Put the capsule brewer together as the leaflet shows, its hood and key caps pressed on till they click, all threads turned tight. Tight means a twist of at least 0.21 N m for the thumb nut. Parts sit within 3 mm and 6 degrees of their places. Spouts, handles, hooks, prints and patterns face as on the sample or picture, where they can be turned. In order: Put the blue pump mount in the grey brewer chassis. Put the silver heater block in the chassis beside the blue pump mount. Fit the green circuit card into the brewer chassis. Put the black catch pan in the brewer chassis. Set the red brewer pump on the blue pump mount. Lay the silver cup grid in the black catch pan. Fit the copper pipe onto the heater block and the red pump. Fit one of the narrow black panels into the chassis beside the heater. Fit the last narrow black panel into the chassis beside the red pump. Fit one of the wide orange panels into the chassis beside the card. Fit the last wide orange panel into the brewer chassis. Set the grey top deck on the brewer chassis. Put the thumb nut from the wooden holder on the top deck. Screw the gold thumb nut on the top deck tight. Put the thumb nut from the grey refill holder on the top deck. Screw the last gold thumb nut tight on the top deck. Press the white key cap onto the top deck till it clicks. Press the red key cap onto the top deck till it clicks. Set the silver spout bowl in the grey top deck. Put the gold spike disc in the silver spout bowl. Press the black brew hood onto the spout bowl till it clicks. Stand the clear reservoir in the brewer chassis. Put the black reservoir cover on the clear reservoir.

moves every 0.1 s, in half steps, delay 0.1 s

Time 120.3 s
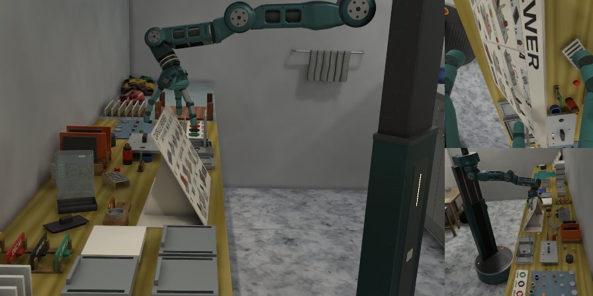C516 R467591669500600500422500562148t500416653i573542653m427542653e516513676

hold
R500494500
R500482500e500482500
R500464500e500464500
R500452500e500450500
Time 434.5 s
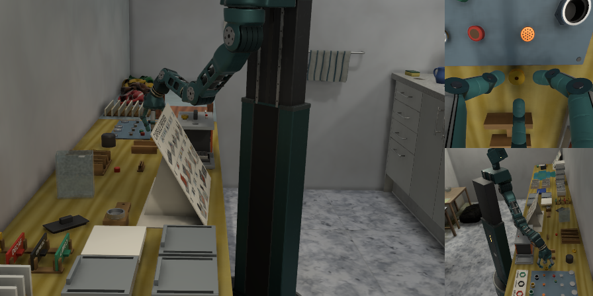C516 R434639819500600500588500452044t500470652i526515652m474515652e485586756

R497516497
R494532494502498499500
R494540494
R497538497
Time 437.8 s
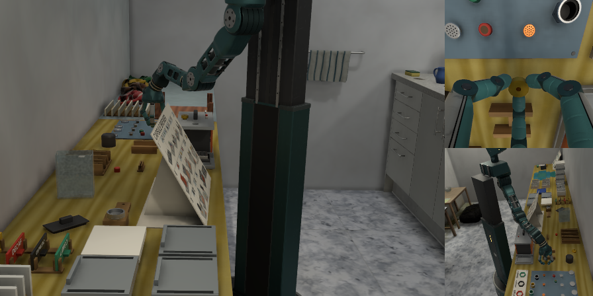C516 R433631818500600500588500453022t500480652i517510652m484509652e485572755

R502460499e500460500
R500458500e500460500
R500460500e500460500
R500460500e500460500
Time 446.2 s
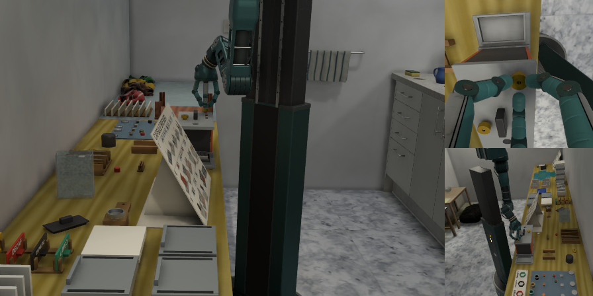C516 R489602784500600500589500454020t500481652i516509652m484509652e517568716

R502500499500450500500t500507498i492495497m508495497
R500500500498448501500t500514493i484491489m516490489
R500500500498448501500t500499502i504502502m497502502
R501504502500450500500t500501500i496498499m504498499
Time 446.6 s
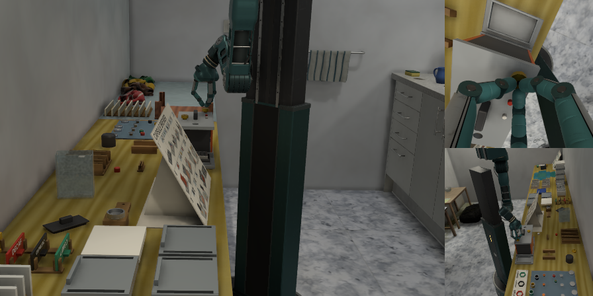C516 R489602784500600500600500491000t500490648i506504648m494504648e517567721

R501508502500462500500t500494504i507504505m493504505
R500512500499518498500i505503503
R499514498499580498500m494503503
R501514496500610500500
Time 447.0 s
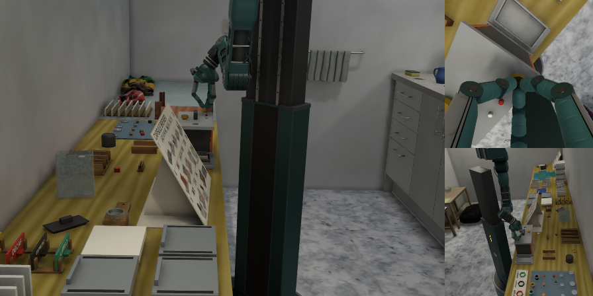C516 R489603785500600500600500508007t500488651i510506651m490506651e517567724

R501512496500616500500t500496502i504502502m495503502
R499510496497616499500t500495502i505503502
R499506498498602501500t500495503m494503503
R499498498500524500500t500494503i505503503m494503503
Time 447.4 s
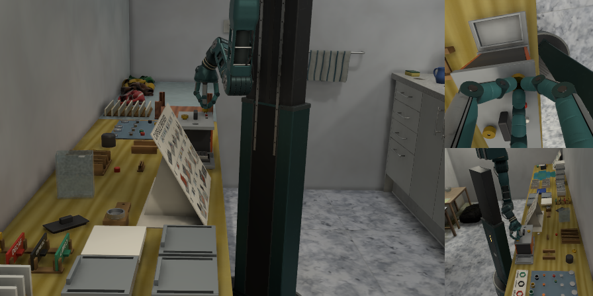C516 R489603784500600500574500433008t500488651i511506651m489506651e517569713

R499494498500438500500i505503503
R500494500500396500500t500497501m495503502
R501496502501386502500t500501499i499499499m500500499
R501506504501384502500t500502499m502499499
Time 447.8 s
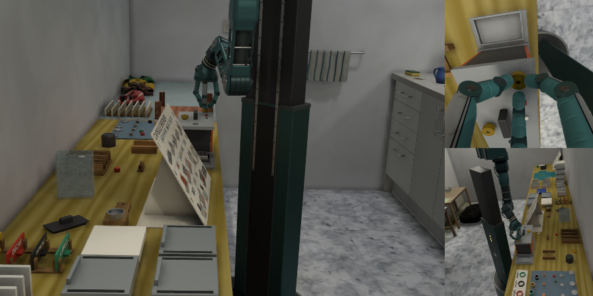C516 R489603784501600499588499452020t500482654i516509654m484509654e517569716

R499512503501400502500t500502499i498499499m503498499
R499512503500480500500
R500512500499566498500
R499512498499608498500
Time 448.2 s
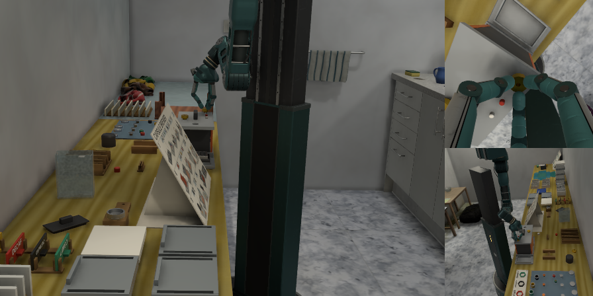C516 R489604784500600500600500508016t500484652i514508653m485509653e517567724

R499510498500616500500m503498499
R499508498500618500500i499499500
R499504498502604499500
R499498498502524499500m504498499
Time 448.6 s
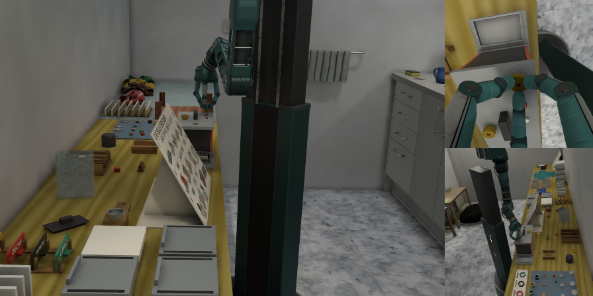C516 R489604784500600499575499433016t500484652i514508653m485509653e517569713

R500492500500438500500
R501492502500396500500m502499499
R499496504503386501500m499500500
R499506504501386502500
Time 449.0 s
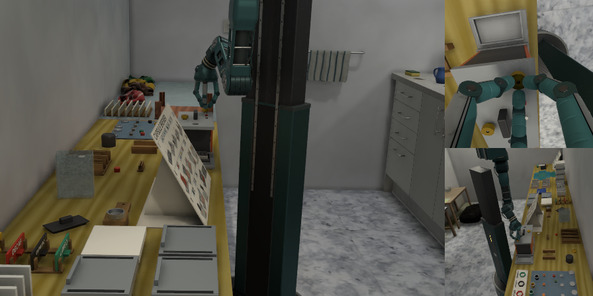C516 R489603784501600499588499452013t500484652i513507653m488507652e517568716

R501512502501400502500
R500512500501478502500
R500514500500566500500
R500514500499610498500m498501502
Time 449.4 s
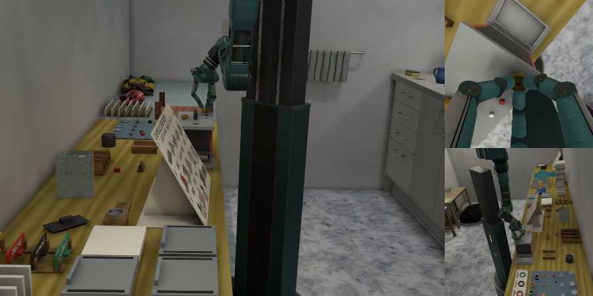C516 R489603784500600500600500508013t500484652i513507653m488507651e517567724

R499512498499618498500i501500500
R498510501500618500500
R498504501502602499500m497502503
R498498501502524499500
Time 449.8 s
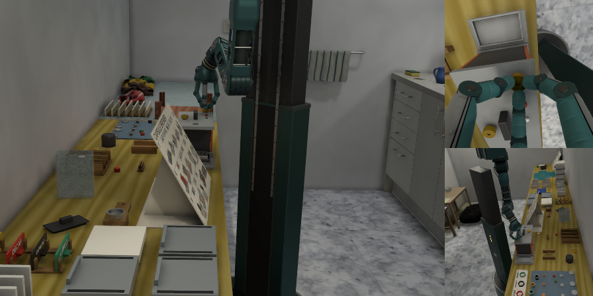C516 R489603784500600499574499433013t500484652i513507652m488507651e517569713

R498494501503438501500m496502503
R501494502503396501500
R501496502503386501500m499501501
R501504502500384500500m501499499
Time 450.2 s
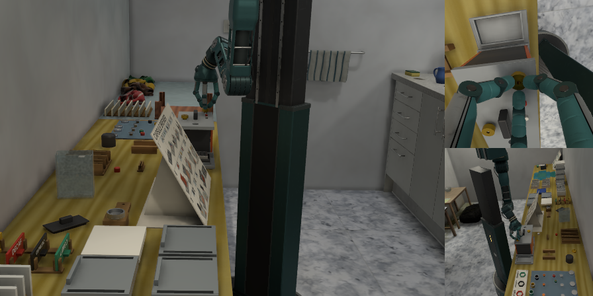C516 R489603784500600500588499452015t500484652i513508652m485508654e517569715

R501512502500400500500
R499512503501480502500
R500512500500566500500
R500512500499608498500m502499499
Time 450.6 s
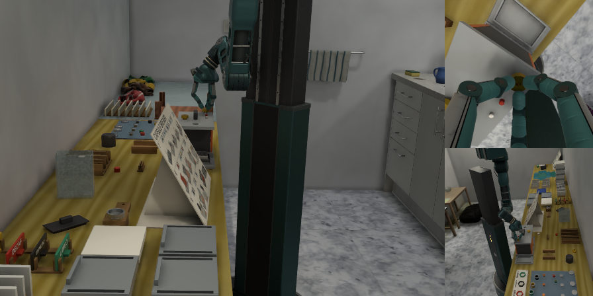C516 R489604784500600500600500508015t500485652i513508652m485509653e517567723

R499510498499618498500
R500508500500618500500
R500506500500610500500m503499499
R500504500503572501500t500499501
